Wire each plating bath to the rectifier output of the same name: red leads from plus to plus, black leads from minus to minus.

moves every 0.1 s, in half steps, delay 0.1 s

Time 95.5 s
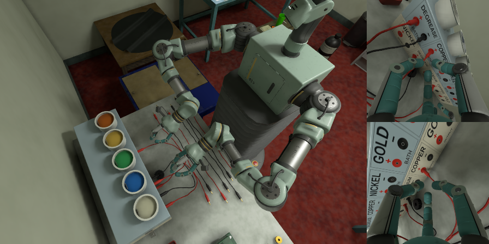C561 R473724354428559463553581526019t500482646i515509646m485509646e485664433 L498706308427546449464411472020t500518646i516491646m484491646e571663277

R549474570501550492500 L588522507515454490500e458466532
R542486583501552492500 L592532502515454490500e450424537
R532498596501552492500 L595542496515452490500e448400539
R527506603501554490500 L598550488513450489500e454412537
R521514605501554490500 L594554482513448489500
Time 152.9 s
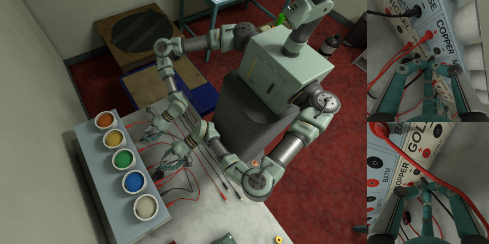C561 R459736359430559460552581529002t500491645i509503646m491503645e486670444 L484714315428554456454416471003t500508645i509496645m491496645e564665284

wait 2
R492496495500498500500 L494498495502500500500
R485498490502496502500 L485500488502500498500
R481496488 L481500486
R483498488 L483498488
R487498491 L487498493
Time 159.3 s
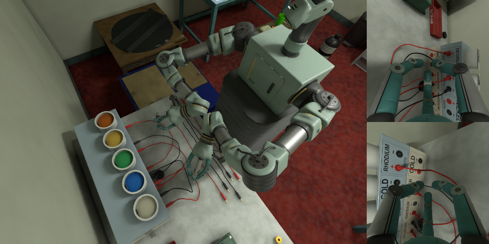C561 R476720372418557501557582492020t500482646i516509647m485509647e489679432 L518710301470559425486419443020t500518647i515491646m485491647e558642288

R519500544499556490500e495368419 L572534445510452497500
R519502546497556490500e505392430 L563532456508452497500
R517504544497556490500e508416447 L558532468508454497500
R516506542497556490500 L551532473508454497500
R514510540497556490500 L547534475508454497500e512524485
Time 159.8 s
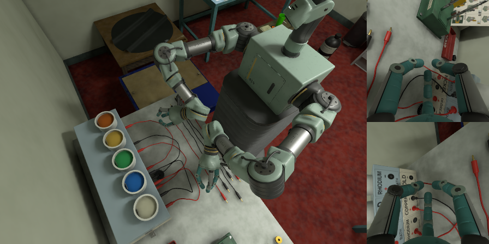C561 R479721380427562528555578472020t500482646i516509647m485509647e487654416 L531716291495564423503423436020t500518647i515491646m485491647e562641284

R512510535497556490500 L541532474510454497500e516528482
R511510531497554490500 L539528474510454497500
R509510525497554490500 L533524475510454497500
R506510521497554490500 L529522477508454497500
R502512518497554490500 L522522478508454497500
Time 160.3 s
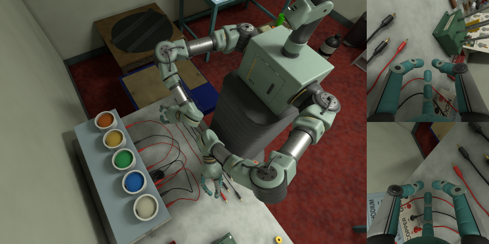C561 R481723387445567550547574452020t500482646i516509647m485509647e488648413 L539723286518568429521427435020t500518647i515491646m485491647e565645281

R496516518497552490500 L518524478508456497500
R497514514497538492500 L512518483506466499500
R497508510
R499502506498510498500
hold
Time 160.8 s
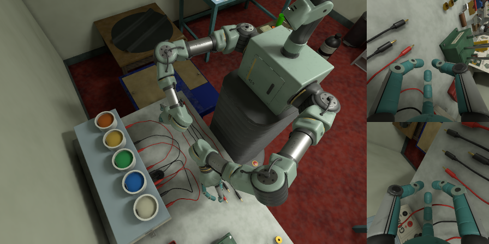C561 R481726390463570561536571440020t500482646i516509647m485509647e488649413 L542727283534571438535429438020t500518647i515491646m485491647e566647280

R502498502
hold
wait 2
R525508507504500502500t500501500i497498499m502498499 L518510518496500498500t500498499i498501499m502502499
R547520513508502505500t500504498i494496497m506496497e509518475 L533526532492500495500t500495498i495503497m506504497
R563540515511502507500t500501500i498498499m502498499 L544548543489502493500t500499499i498501499m502501499
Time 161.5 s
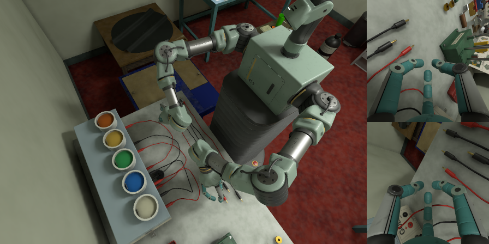C561 R481726390464570561536571439019t500482646i515509647m485509647e488649413 L542727283535571439535429439019t500517646i515491646m485491647e566647280

R563552515513504507500t500503499i496498498m504498498 L544562543487502493500t500497499i496502498m504502498e464556538
R547556511511502507500 L533568534487502493500i498502499e468564537
R531552507510502505500t500500501i501501501m499501501 L522564522491500493500e479566528
R516544504t500502500i498499500m502499500 L513552511i499501500
R508536503t500498501i504502502m497502502 L505538507t500502501i503498502m497499502
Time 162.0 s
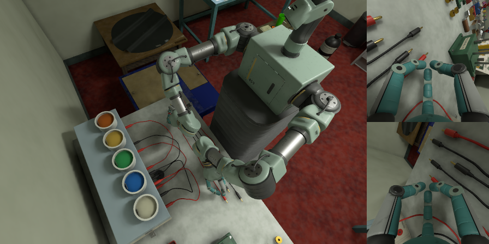C561 R491735392462564567532577444010t500486646i510506645m489506644e491655405 L549737290538564433531423444008t500513645i511494644m490494644e560655286

R504528502 L502524502498500500500t500499500i499500500m501501500
R504524502 L498512500t500503501i503498502m496498502
R502522502 L496506498
R502522500 L494504497
R502518500 L496504498t500501501
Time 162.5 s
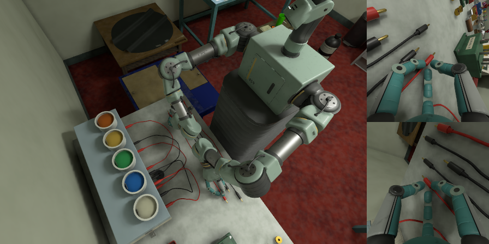C561 R492741393462563568531578445015t500484646i514508646m487508646e492661404 L549743290538563432531422445013t500515646i513493646m488493646e559660288

R502512500 L498506500
R502508502
Rm499502501
Ri500503501 Lm499498501
Rm499504501 L502502500i501497501
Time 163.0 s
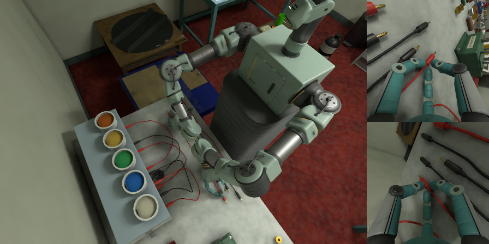C561 R492744392462563567531578445014t500484646i514505646m487505646e493663403 L548744290538563432531422445014t500516647i514494646m487494646e559661288

Rt500504500i497502501m503502501 Lt500496500i497499501m502499501
Rt500505500i496501501m504501501 L502502500t500495500i496500501m503500501
R500502504t500505500i496501501 Lt500495500m503500501
Rt500501500i498502500m501502500 Lt500498500
Rt500504498i494500498m506500498 Lt500496498i495501498m505500498
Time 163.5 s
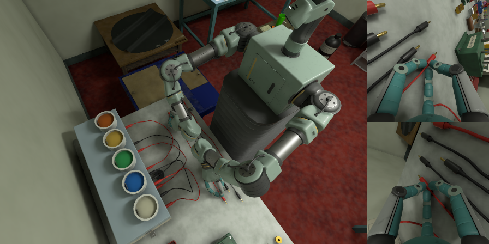C561 R492744392462563567531578445007t500488647i511503646m489503646e493663403 L548744290538563432531422445007t500511647i511496646m489496646e559661288

Rt500505498i494499498m506499498 Lt500495498i493501497m506501497
Rt500504498
R502496502 L502496500
R502494502 L502492500
R502488502 L502488500
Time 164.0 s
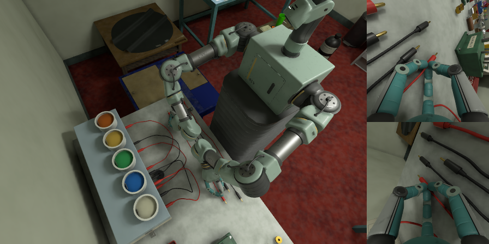C561 R492744392462563568531578445003t500490646i509503646m491503646e493663403 L548744290538563432531422445003t500509646i509497646m491496645e559661288

R502482502 L502482502
R502470500498500500500 L502470504502500502500
R504458498496500500500 L499456506504500502500
R505440494494500497500e488454515 L499440508506500503500
R507430493492500495500 L497430510508500505500
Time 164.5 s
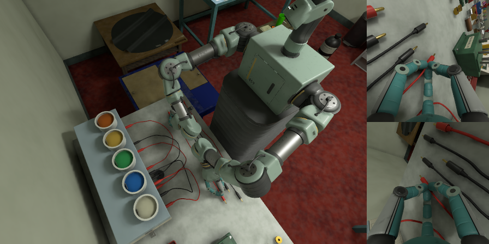C561 R492741392462564567531577445002t500491645i509503646m491503646e492660403 L548741290538564433531423444002t500508646i509496646m491496645e559658287

R505440494 L499442508508500503500
R504462498496500498500 L499460506
hold
R502492500 L500492502
hold
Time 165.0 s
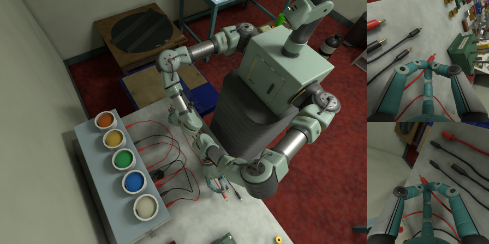C561 R493732391463567565533575442002t500491645i509503646m491503646e491652405 L548732291537567435532426441002t500508646i509496646m491496645e561650285

hold
hold
hold
R502490502498490502500 L502488504498512502500
R502482502496478502500 L499480506498524502500
R500476504494466503500 L494474515496538502500e498488502
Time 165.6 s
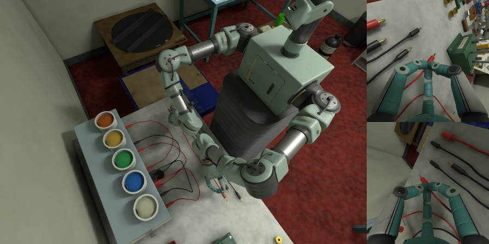C561 R493732391463567565533575442002t500491645i509503646m491503646e491652405 L547732291536567435532426441002t500508646i509496646m491496645e561649285

R495474506491458505500 L488472523494546501500e491494511
R489472509491454507500 L478470536494552501500
R483472508491452507500 L467468545494554501500
R475468509491450507500 L456464556494554501500
R471468509491450507500e479502568 L449460565494554501500
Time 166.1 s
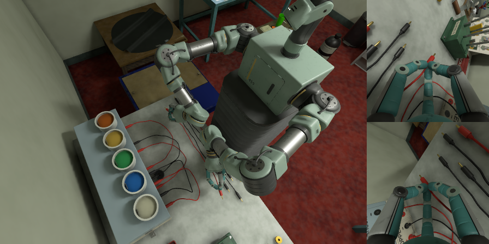C561 R491727391446568550545573448002t500491645i509503646m491503646e489649410 L544727295516565426515424437002t500508646i509496646m491496645e559647288

R467466511491450507500e475512584 L442458572494554503500
R465466510491450507500e476516596 L435454580494554503500
R463466510491450507500 L429452585494556503500
R461466510491450507500 L424450589494556501500e471490549
R459466508491450507500 L420448590494556501500e475498544
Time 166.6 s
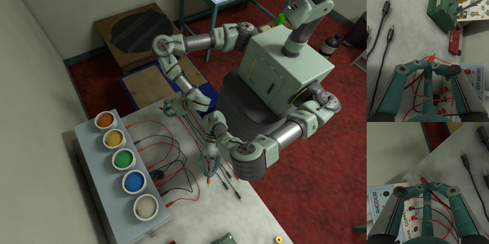C561 R484722392431568526557572461002t500491645i509503646m491503646e485649425 L532720308488562422494422438002t500508646i509496646m491496645e551642298

R457468509491450507500 L418448592494554501500
R455470509491450507500 L416448594494554503500e480498538
R455472509491450507500 L413450595494554503500e480498540
R455474509491450509500 L413450595494554503500
R457478506491450509500 L414452591496556504500e490514517
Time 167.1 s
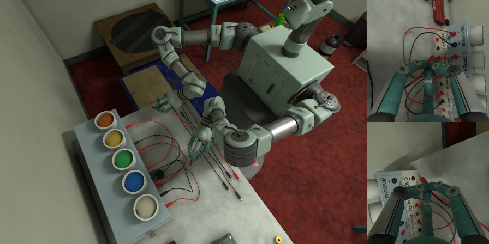C561 R475717393425567499565572476002t500492645i509503646m491503646e484658451 L515711325461559429474419447002t500508646i509496646m491496645e547640307

R460484502491448509500 L414456587496556502500e493524511
R464490498491448509500 L417458584496556502500e498540496
R468496495491446509500 L419460578494556503500e501558488
R471504493491446509500 L422464574494554503500
R472516481491446509500 L425468566496544504500
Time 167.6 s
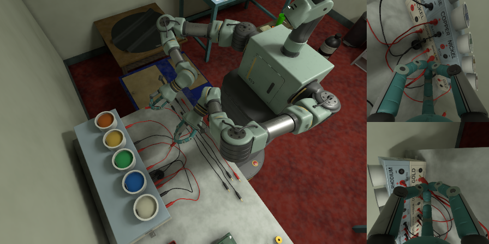C561 R467715393427562472567574492002t500492645i509503646m491503646e490660474 L498703342438557445459418461002t500508646i509496646m491496645e545643310

R469532467491448509500 L425472560496532502500
R463556446493460507500 L424482556
R453576427495472506500 L421496548e486550539
R452582421498486502500 L417526521500504502500e490564533
R456576423 L418554491e498570518
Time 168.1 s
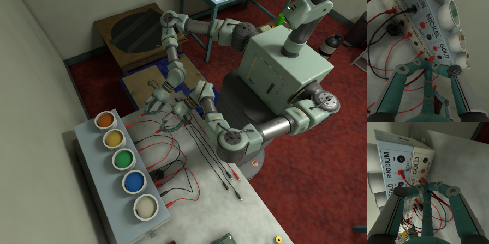C561 R461722386436557448563577507002t500492645i509503646m491503646e493662481 L482698354428555457452416473002t500508646i509496646m491496645e543652313

R465562436 L425572470
R473550449 L434572463
R480536462 L447560468
R485526472 L460546476
R492516481 L476530483
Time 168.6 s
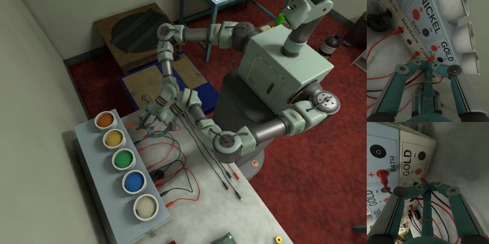C561 R453734374437557447563577509002t500492645i509503646m491503646e490669468 L468710350428555458453416473002t500508646i509496646m491496645e543663315

hold
hold
hold
hold
hold
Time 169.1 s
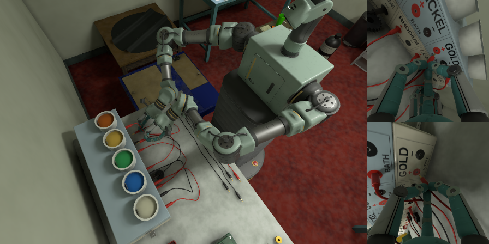C561 R452737371437557446563577509002t500492645i509503646m491503646e489671466 L464714348427554458453416473002t500508646i509496646m491496645e544665315

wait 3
L504496498
hold
hold
R493496493500500502500 L495498493
R483494486 L487498491
R480494484500498502500 L483498488
R481494486 L485498488
R487496491 L489496491
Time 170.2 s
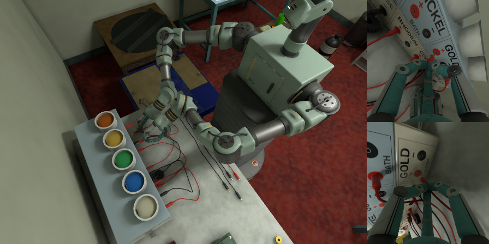C561 R450737370437556446562578509002t500492645i509503646m491503646e489671464 L463714347427554458453416473002t500508646i509496646m491496645e544665315

R493496493 L493496493
R496496496
hold
L502496498
hold
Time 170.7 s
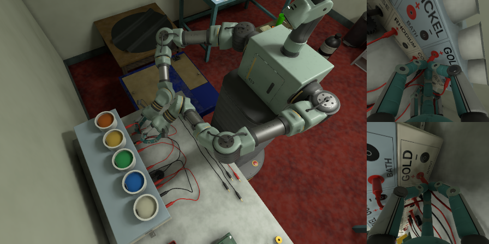C561 R448737369437556446562578509002t500492645i509503646m491504646e488670463 L461714346427554458453416473002t500508645i509496646m491496645e543664315

hold
Li495502498
R500498498500502502500
R500500498495504512500t500502499i495499497m505499497 L502498498497500506500i494502497m505502498
R500500498488508521500 L500498498493500513500t500498499
R496500496488506521500 L496500496
R491498493m505498498 L493500493
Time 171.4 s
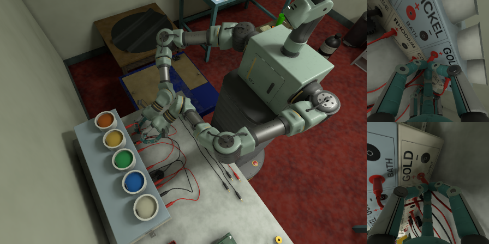C561 R448737369435553446559580507002t500492645i509504646m491504645e489673463 L461714346426553458454415474002t500508645i509496646m491496645e544665315

R487498491 L489500489
R483498490 L485498486
R481498488 L484498484500500502500
R481498488i495498498 L482498482
R477496486 L480498482
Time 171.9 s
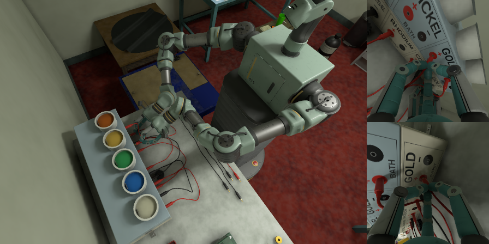C561 R446737368431547445554584503002t500492644i509504645m491504646e490677462 L459714345424549457457413476002t500507645i509495646m491495646e544666316

R471494485 L476496477
R466496482 L471496473
R462496482t500501500 L467496470
R467498484 L469498469
R465498484500502502500
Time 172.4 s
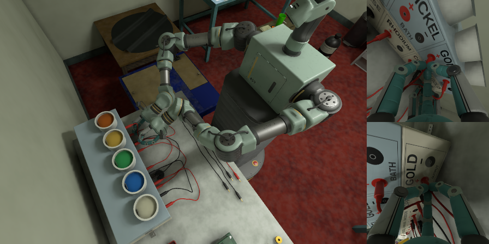C561 R444736367431547445555584503002t500493644i509505645m491505645e489676460 L457714345424549458457413475003t500506645i509493645m491493645e543666316

L476502475
R470500483
L474504477
R470502483
hold
Lm505505498
hold
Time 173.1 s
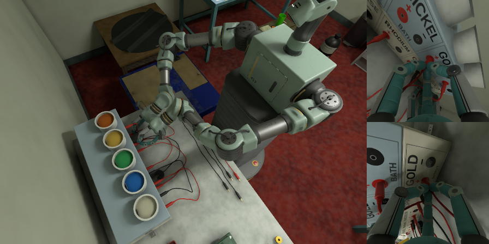C561 R444736367431547445555583503003t500494644i509506645m491506645e489676460 L457713344424549458457413475003t500506645i509492645m491493645e543665317

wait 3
R483500490 L490502485
R496498496 L501502494
R504498500t500497501i497498500m502498500 L508502499t500503500i497504499m502503499
R508498501t500492502i503501501m497501501 L510502501t500508501i502500500m497500500
R508498501t500490502i506504502m494504502 L512500501t500511502i506497501m494497501
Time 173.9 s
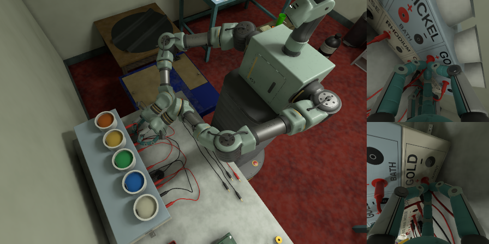C561 R444737367431547445555584503003t500492645i509505645m491505645e489677461 L457714344424549457458413475003t500508645i509494645m491494645e543666316

R510498501t500492501i507504502m493505502 L512498501t500509502i507496502m493496502
R512496503i506504502m493504502 L514496503i506496502m494496502
R512492505m497502501 L514492505i502499501m497498501
Ri501501500 Lm499499500
R508492503 L508492503
